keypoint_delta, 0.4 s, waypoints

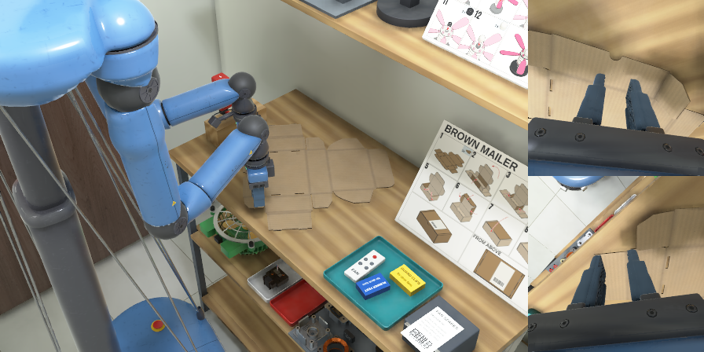R -74 1197 1297, 0 100 0, -15 0 99, 30. L -105 1197 1494, 0 100 0, -15 0 99, 29. Base. Camera 1282, -3 65 76, 100 5 0

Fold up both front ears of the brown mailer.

R530516499495500531504500472 L507516526505500468496499525 B500500500
